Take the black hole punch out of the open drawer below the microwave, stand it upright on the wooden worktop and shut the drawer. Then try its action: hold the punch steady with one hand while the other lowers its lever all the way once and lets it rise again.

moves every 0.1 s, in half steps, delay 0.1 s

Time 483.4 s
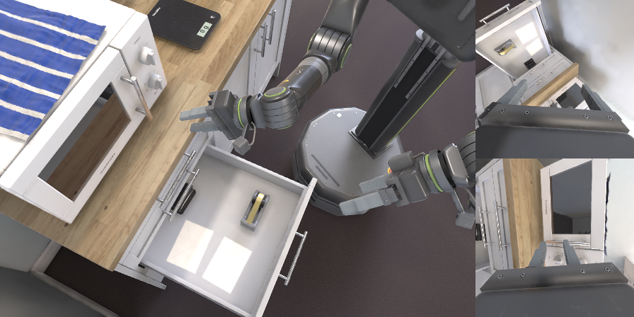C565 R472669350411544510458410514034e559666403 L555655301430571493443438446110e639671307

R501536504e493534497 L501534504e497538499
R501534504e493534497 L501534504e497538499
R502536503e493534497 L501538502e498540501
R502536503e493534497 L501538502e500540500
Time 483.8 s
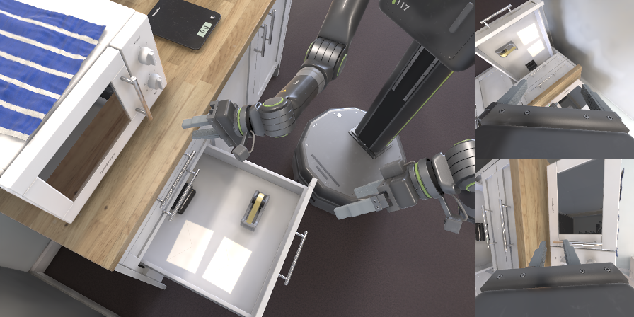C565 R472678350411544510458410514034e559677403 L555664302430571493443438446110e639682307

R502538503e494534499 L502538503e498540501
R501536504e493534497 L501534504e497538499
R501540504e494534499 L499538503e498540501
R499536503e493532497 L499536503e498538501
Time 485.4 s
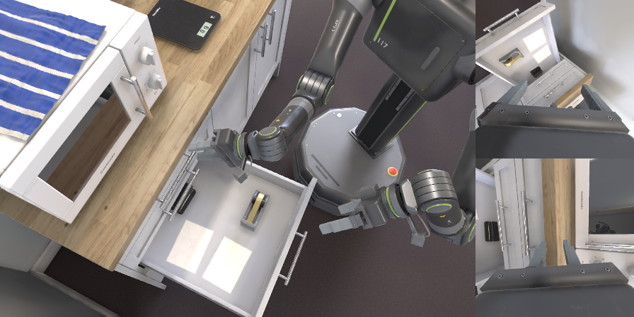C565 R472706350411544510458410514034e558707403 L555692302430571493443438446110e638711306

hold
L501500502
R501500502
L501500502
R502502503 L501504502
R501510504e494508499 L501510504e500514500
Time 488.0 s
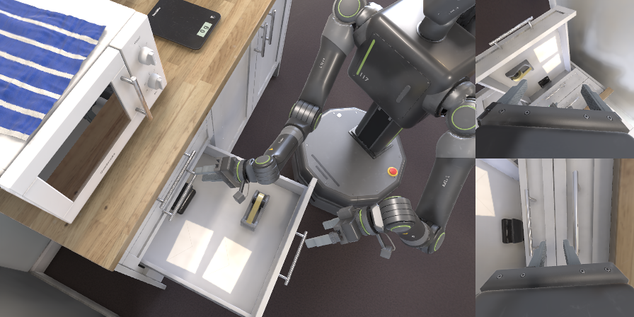C565 R472749350411544510458410514034e558748403 L555734302430571493443438446110e639753307

R501536502e496536498 L499536503e498540501
R501538502e494536499 L499538503e498542501
R499538503e494536499 L499538503e500542500
R501540504e496538501 L501540502e501542502
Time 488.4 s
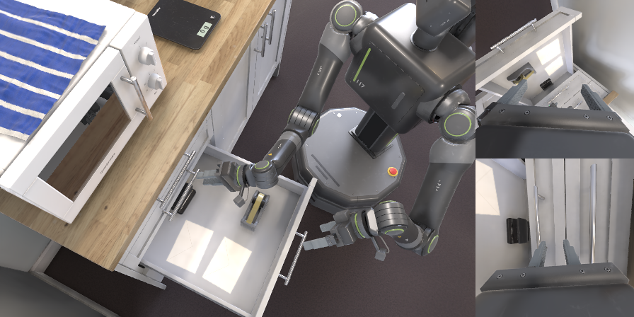C565 R472757350411544510458410514034e558757403 L555743302430571493443438446110e639762307

R502536503e497536499 L501536502e500540500
R501538502e496536498 L502536503e500540500
R501538502e494536499 L501536504e498542501
R499538503e494536499 L499538503e498542501
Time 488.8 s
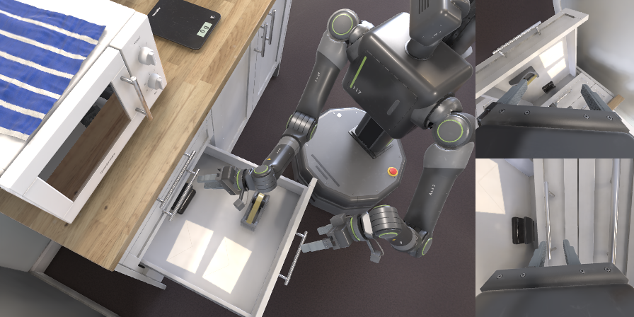C565 R472766350411544510458410514034e558766403 L555752302430571493443438446110e639771307

R501538502e497536499 L499538503e499542503
R501536502e497536499 L501536502e501540502
R501536502e497536499 L501536502e500540500
R499538503e494538499 L501538502e500540500
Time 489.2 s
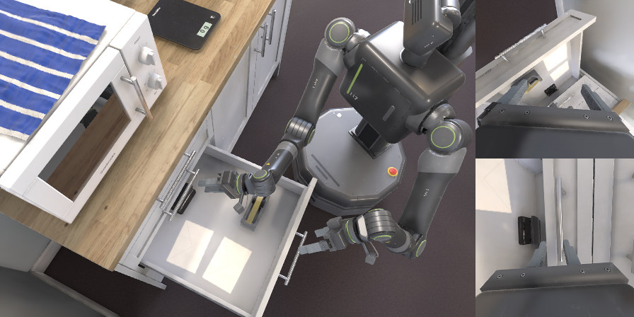C565 R472775350411544510458410514034e558775403 L555761302430571493443438446110e639780307

R499540503e496538501 L499538503e498542501
R502538503e497538499 L499538503e498540501
R502534503e496536498 L501534502e499538498
R501528502e493534497 L501528502e497534495
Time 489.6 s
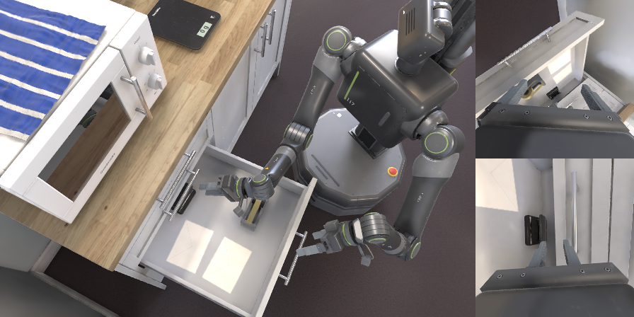C565 R472782350411544510458410514034e558781403 L555769302430571493443438446110e638787307

R499520503e493526497 L501520502e495526496
R499512503e494514499 L499512503e497516499
Re497504499 Le498510501
R501500502
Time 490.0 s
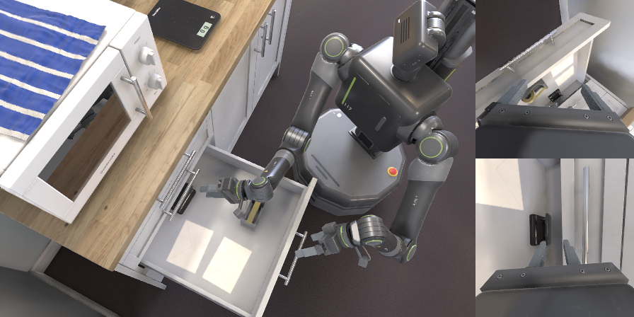C565 R472788350411544510458410514034e558788403 L555774302430571493443438446110e638792306

L501500502
hold
hold
R485514503
R465530505
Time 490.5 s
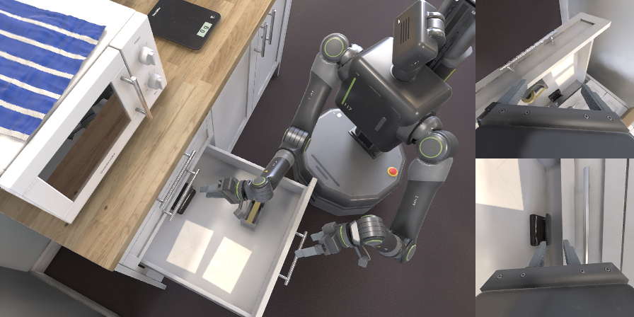C565 R471789350411544510458410514034e557788403 L555774302430571493443438446110e638792307

R449544506
R441548506499500498500
R441546506
R444536507
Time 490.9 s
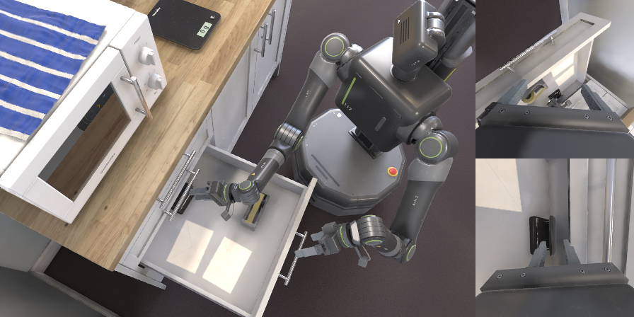C565 R459799351411544511457411515034e548784406 L555774302430571493443438446110e638792307

R451528507
R457522508
R464518508
R473512507
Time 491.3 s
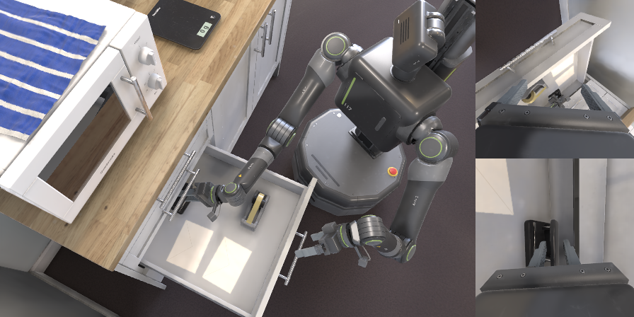C565 R449805352411544511457411515034e541776406 L555774302430571493443438446110e638792306

R486506505
hold
hold
hold
R502498503498500501466
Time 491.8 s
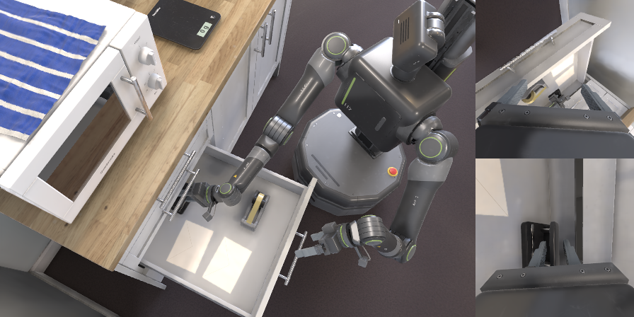C565 R447806352411544510457411515034e539774405 L555774302430571493443438446110e638792307

hold
R502496503500500500500
R502496503
hold
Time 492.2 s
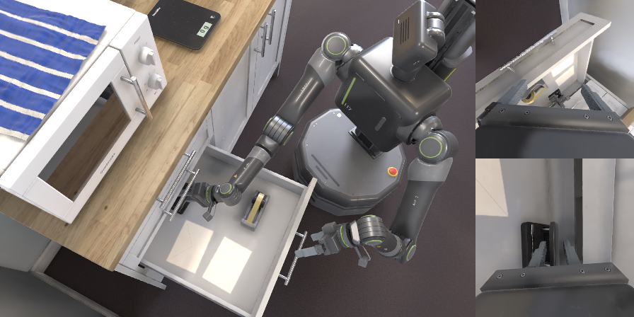C565 R447806352411544510458411515033e539774405 L555774302430571493443438446110e638792306

hold
hold
hold
R503522505 L497500499
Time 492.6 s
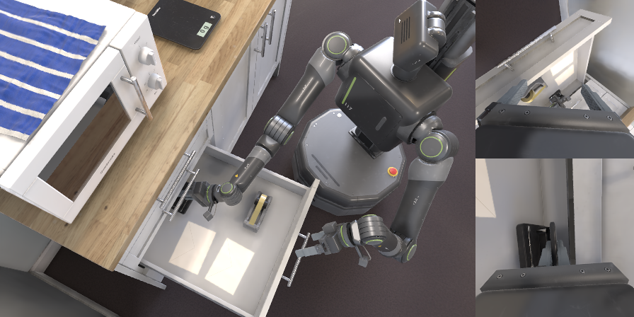C565 R446803352409541510461409516009e540774405 L555774302430571493443438446110e638792307

hold
R503520505
L499500503
hold
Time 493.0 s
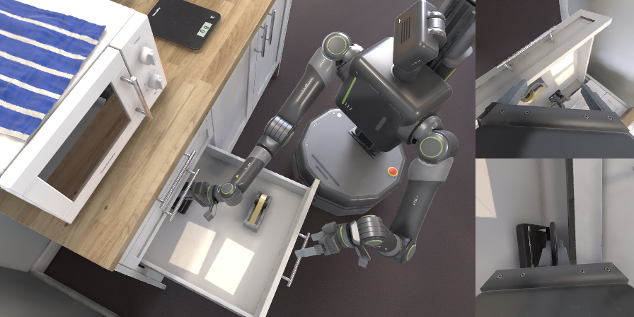C565 R447803352409540510462409515009e540775405 L555774302430571493443438446110e638792307

R505518504
R512508499502500496500
R521494495503502505500
R540474484503502515500
R552452474503500522500
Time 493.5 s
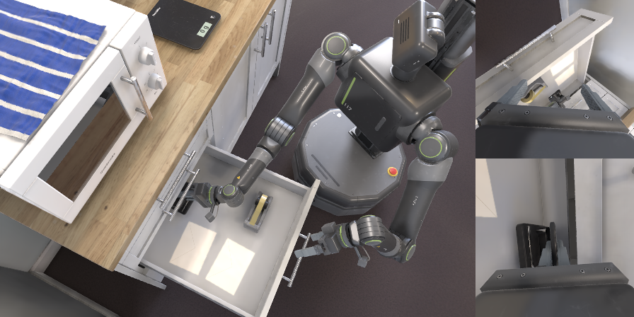C565 R449802351408536512465407514009e543777404 L555774302430571493443438446110e638792307

R560438461499498513500
R561438451496494498500
R557430449494492492500
R552424452495490489500
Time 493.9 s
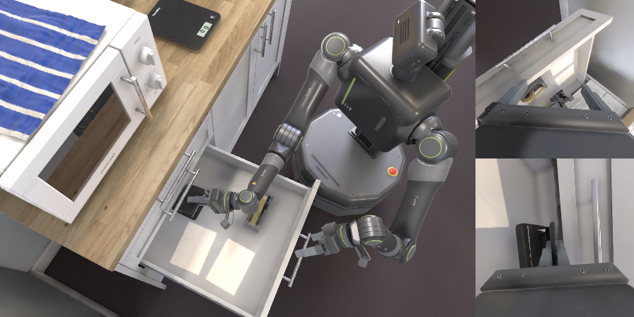C565 R462790341406532509470406514009e551777399 L555774302430571493443438446110e638792307

R547416455495488489500
R543412463496488491500
R537406469495488493500
R533402477497488495500
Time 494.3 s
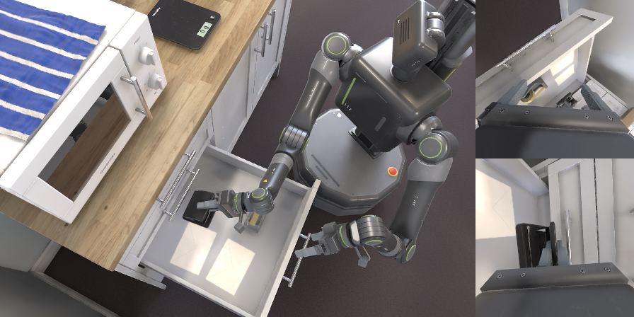C565 R472772331408540499461409514009e553770394 L555774302430571493443438446110e638792307

R529400485497488499500
R525398490499486503500
R522396497501486504500
R520394501499486506500
